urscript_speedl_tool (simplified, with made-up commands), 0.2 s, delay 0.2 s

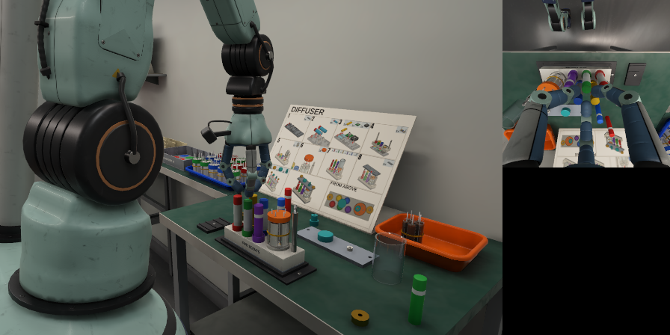R -7 219 682, 0 100 0, -16 0 99, 20, tips 0 -19 146, 15 9 145, -15 9 145. Base. Camera 360, 0 25 97, 100 0 0

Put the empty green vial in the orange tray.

speedl(in_tool([-0.001, 0.000, 0.022, 0.00, 0.00, 0.00]), a=5)
rq_move(213)
set_thumb([0.000, 0.000, 0.000])
set_index([0.000, 0.000, 0.000])
set_middle([0.000, 0.000, 0.000])
set_base([0.000, 0.000, 0.00])
